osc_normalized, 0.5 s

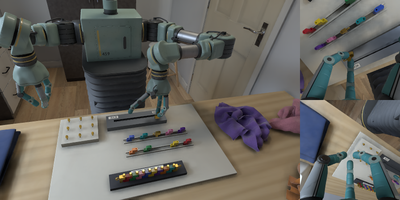R 417 -285 165, 0 0 -100, 1 100 0, 18, tips 0 -17 146, 14 9 146, -14 9 146. L 451 125 73, 22 -3 -97, -2 -100 2, 74, tips 0 111 126, 11 -4 147, -11 -4 147. Base. Camera 987 -84 584, -75 24 -62, 26 96 6

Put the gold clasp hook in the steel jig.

[0.000, 0.000, 0.000, 0.000, 0.000, 0.000, 0.74, 0.000, 0.000, 0.000, 0.000, 0.000, 0.000, 0.000, 0.000, 0.000, -0.077, 0.021, -0.063, 0.000, 0.000, 0.000, 0.17, 0.000, 0.000, 0.000, 0.000, 0.000, 0.000, 0.000, 0.000, 0.000, 0.000, 0.000, 0.000]
